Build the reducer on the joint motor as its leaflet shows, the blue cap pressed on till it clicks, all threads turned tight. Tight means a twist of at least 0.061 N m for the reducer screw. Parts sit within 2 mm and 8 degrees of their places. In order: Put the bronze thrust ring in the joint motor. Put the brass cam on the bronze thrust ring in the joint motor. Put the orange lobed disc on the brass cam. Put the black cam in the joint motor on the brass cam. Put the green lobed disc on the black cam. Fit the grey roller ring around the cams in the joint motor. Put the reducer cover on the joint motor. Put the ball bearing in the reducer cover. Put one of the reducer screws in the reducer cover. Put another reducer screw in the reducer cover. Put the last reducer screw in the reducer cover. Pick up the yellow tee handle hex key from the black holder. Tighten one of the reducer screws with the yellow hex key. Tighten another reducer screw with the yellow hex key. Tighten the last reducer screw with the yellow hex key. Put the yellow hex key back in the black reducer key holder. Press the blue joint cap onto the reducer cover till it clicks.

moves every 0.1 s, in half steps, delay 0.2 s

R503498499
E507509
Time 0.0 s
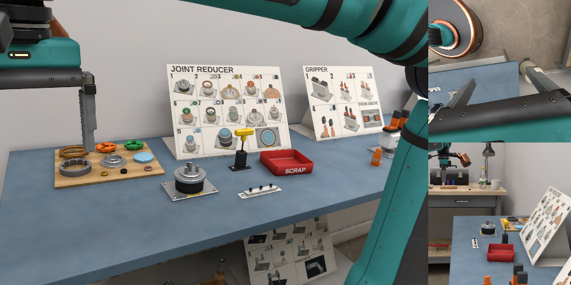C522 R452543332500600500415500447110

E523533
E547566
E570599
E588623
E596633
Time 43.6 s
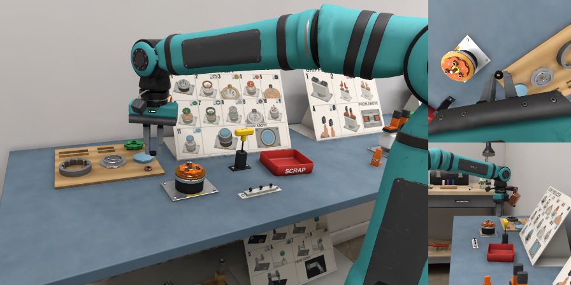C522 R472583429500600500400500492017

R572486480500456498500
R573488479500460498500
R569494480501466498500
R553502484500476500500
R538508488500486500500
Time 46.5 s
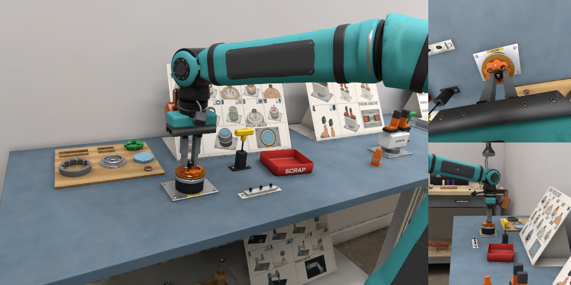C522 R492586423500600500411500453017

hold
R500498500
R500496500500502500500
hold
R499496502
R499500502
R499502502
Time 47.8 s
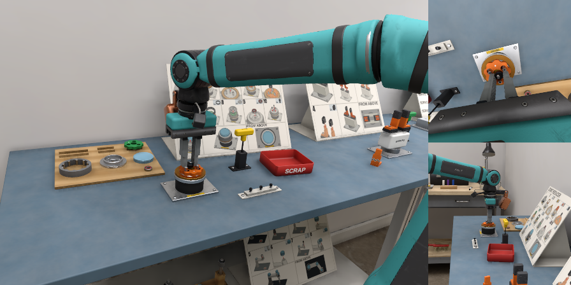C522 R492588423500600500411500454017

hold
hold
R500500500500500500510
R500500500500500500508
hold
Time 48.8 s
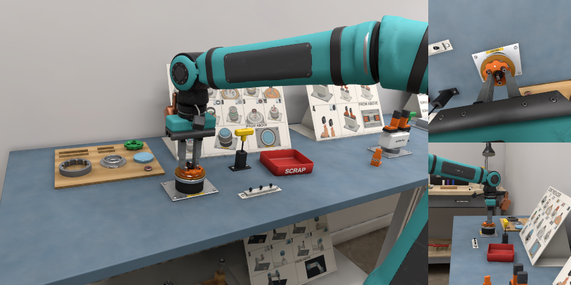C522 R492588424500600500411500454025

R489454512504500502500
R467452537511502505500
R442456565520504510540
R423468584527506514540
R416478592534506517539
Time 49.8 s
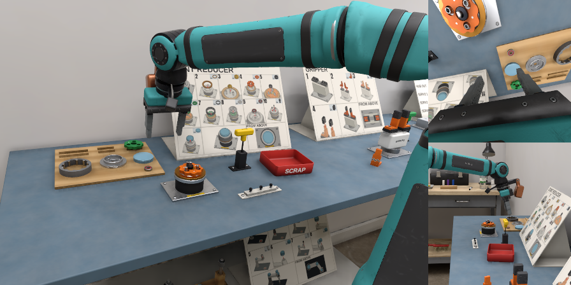C522 R470576448487594530409500459072

R422490588542506518500
R421496590542506518500
R424514585541506517500
R432536578539506516500
R446554561534504513500
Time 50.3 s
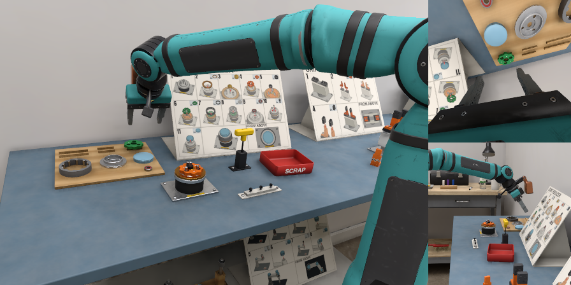C522 R453575467478579557407500464072

R464564540524502511500
R480560520516500508500
R492548510
R499530504504500501500
hold
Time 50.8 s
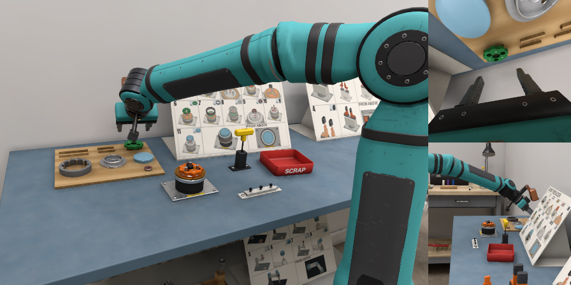C522 R445587476475567569406500466072

hold
hold
R503498499
hold
hold
hold
R504496499
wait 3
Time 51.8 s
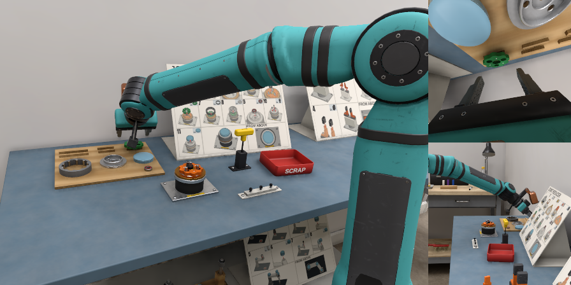C522 R445589476475567570406500466072

R502512501
R502524501
R502532501
R503530499
R503526499
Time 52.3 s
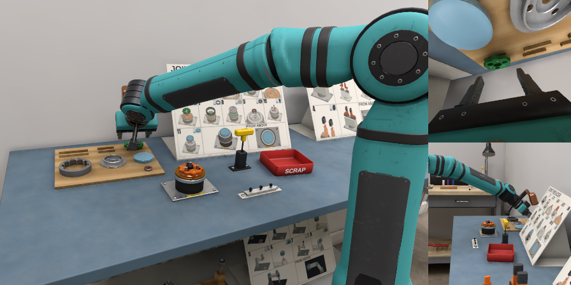C522 R445593477475567570406500466072

R503520499
R503512499
hold
hold
hold
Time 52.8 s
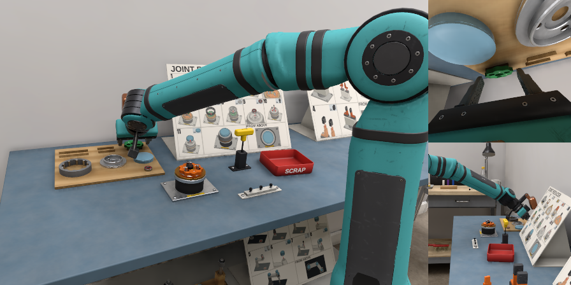C522 R446597476475567570406500466072

R503498499500500500460
R503498499500500500460
R503498499500500500460
R502498501500500500490
R502492501500500500490
R502482501500500500490
R504466495
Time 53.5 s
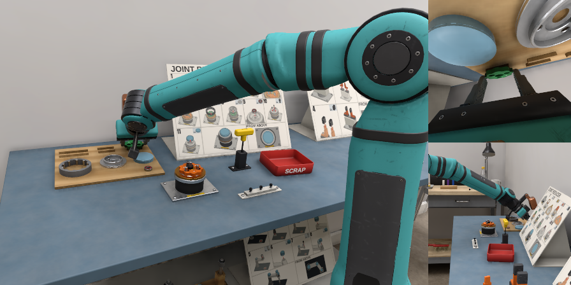C522 R446597476475567570406500466058

R510448489
R525438471500496500500
R546436451502492501500
R564444430500488500500
R577456416499486502500
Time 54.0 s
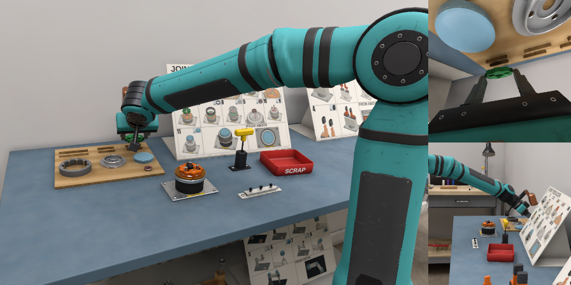C522 R449588473474567569407500464058

R583470408499484502500
R584478406500484500500
R585482405500484500500
R585484404498482499500
R586484403498482499500
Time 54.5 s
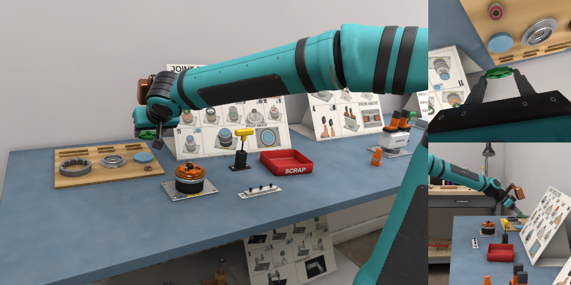C522 R464581456466566567411500455058

R585484403498482499500
R584484405500484500500
R580488409500486500500
R573494419500488500500
R562500431498490499500
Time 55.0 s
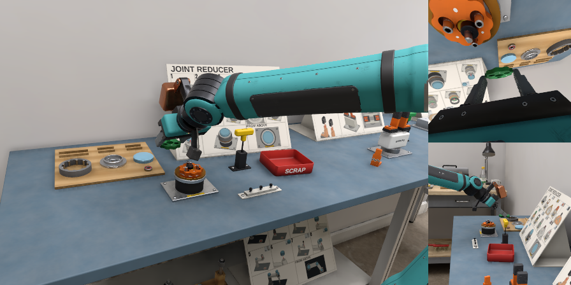C522 R481578436458567562417500444058

R545506446
R532510464498496499500
R518512479
hold
hold
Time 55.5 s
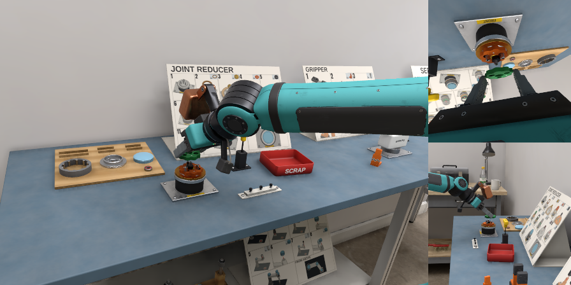C522 R492579424455567559420500440058

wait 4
R498498499
hold
hold
hold
R500508497
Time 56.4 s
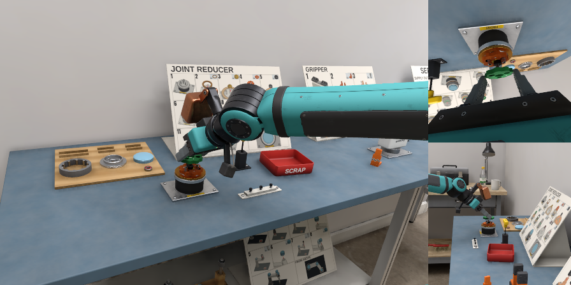C522 R493580423455567559420500439058

R500518497
R500526497
R500528497
R500524497
R501518498
R501510498
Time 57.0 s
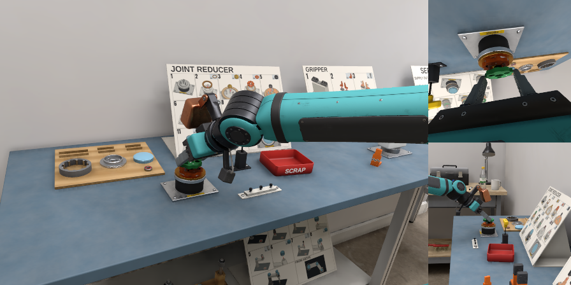C522 R493584423455567559420500439058

hold
hold
hold
R500500500500500500511
hold
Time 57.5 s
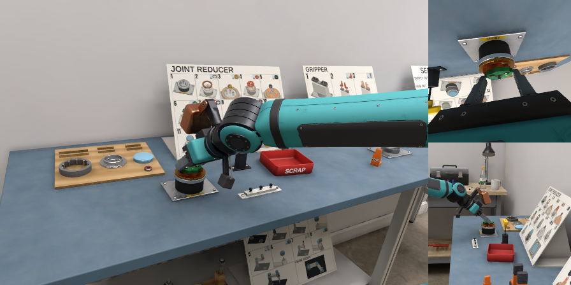C522 R493586423455567559420500439058

hold
hold
R500494497
R500486497
R501472498
R501460498
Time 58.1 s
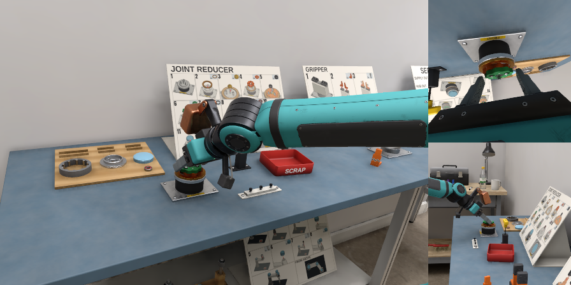C522 R493586423455567559420500439069

R480454503500498500500
R444460508500496500500
R403474514500492500522
R378492517500488500500
R365504518502486501500
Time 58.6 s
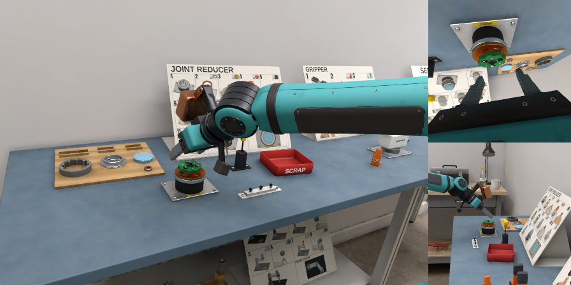C522 R485578424454567558422500438077

R361512518500484503500
R362514519500482503500
R362514519499482501500
R362514518501482501500
R361514517501482501500
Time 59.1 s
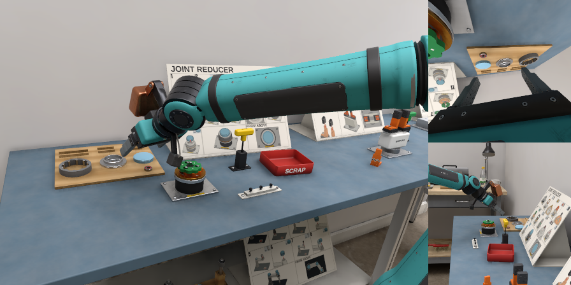C522 R456580428448567552429500429091

R365516518501482501500
R370516518501484501500
R382520517498486501500
R399520513500490503500
R425522508500492503500
